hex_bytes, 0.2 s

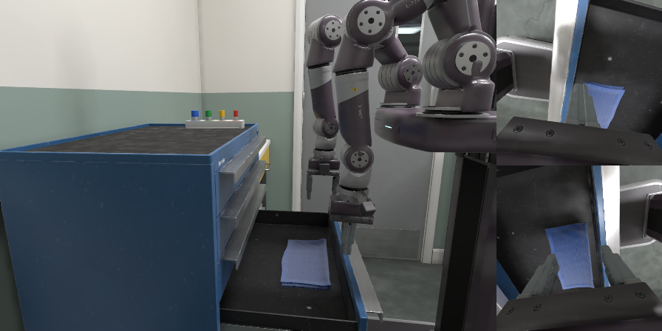R 235 317 975, -2 100 -1, 99 2 -16, 70. L 231 356 691, -5 100 1, -99 -5 15, 0. Base. Camera 1071, 0 21 98, 100 1 0

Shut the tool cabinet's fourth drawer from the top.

8008008008008008004119A367C8027EC82F804FFA800800800
